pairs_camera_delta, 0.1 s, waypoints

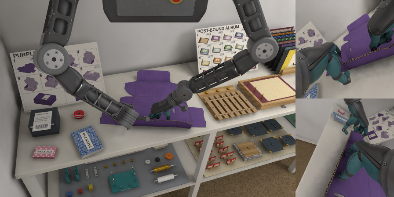R 53 117 1218, -3 75 66, -100 -4 0, 50, tips 15 3 124, 15 92 125, 6 44 74, -10 40 66. L -96 104 1194, -6 59 80, 18 80 -58, 35, tips 15 -12 111, 15 -81 112, 6 -44 75, -10 -40 66. Base. Camera 908, 3 -75 -66

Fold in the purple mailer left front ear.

R: position x=+10 y=+9 z=+7 rotation rx=+0.2 ry=-0.4 rz=+0.3 grip=+9 thumb thumb_x=+2 thumb_y=-9 thumb_z=-1 index index_x=+0 index_y=-1 index_z=+0 middle middle_x=+0 middle_y=+0 middle_z=+0 ring ring_x=+0 ring_y=+0 ring_z=+0 | L: position x=+2 y=+0 z=+0 rotation rx=+0.0 ry=+0.5 rz=+0.3 grip=-1 thumb thumb_x=+0 thumb_y=+0 thumb_z=+0 index index_x=+0 index_y=+0 index_z=+0 middle middle_x=+0 middle_y=+0 middle_z=+0 ring ring_x=+0 ring_y=+0 ring_z=+0 | base forward=+0 left=+0 turn_left=+0.0
